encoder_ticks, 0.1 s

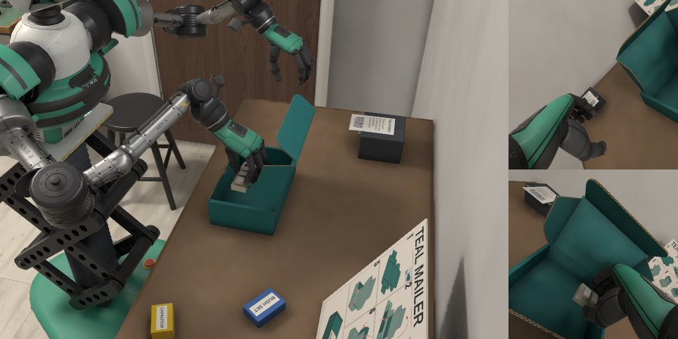R joints 78 32 -70 108 42 -88 64, 531 -37 113, 0 -1 -100, 100 7 -1, 29, tips 15 23 124, 21 68 126, 4 67 125, -13 67 122, -27 63 110. L joints 44 58 -19 117 56 -79 25, 538 270 186, 13 -3 -99, -98 17 -14, 50, tips 15 -14 125, 21 -80 125, 4 -80 125, -13 -80 122, -27 -82 109. Torso joints 227. Base. Camera 870 -901 861, -27 73 -63, 94 33 -2
2931,2414,1251,3282,2525,1043,2777,29,15,23,124,21,68,126,4,67,125,-13,67,122,-27,63,110,2552,2712,1837,3383,2680,1149,2332,50,15,-14,125,21,-80,125,4,-80,125,-13,-80,122,-27,-82,109,227,0,0,2048

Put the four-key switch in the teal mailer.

2890,2412,1226,3264,2479,1086,2785,14,15,40,120,21,58,123,4,62,124,-12,64,121,-27,63,110,2552,2712,1837,3383,2680,1149,2332,50,15,-14,124,21,-80,125,4,-80,125,-13,-80,122,-28,-82,109,227,0,0,2048
